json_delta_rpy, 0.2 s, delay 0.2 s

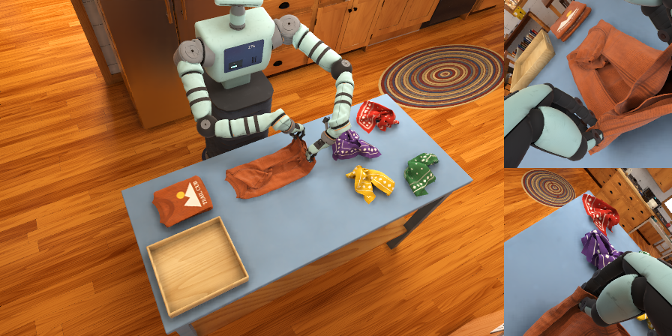R 434 104 932, 1 6 -100, 9 99 6, 0, tips 10 41 101, 17 42 104, 3 46 105. L 559 117 931, 0 6 -100, -9 99 6, 0, tips 16 -37 102, 19 -49 104, 3 -47 105. Base. Camera 1210 -522 2098, -50 27 -82, 43 90 3

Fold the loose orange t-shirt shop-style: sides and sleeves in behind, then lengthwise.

{"right": {"position": {"x": 0.1, "y": -7.2, "z": 7.8}, "rotation": {"roll": 1.4, "pitch": -0.5, "yaw": -0.1}}, "left": {"position": {"x": -0.1, "y": -6.9, "z": 7.7}, "rotation": {"roll": 1.5, "pitch": 0.2, "yaw": 0.0}}}
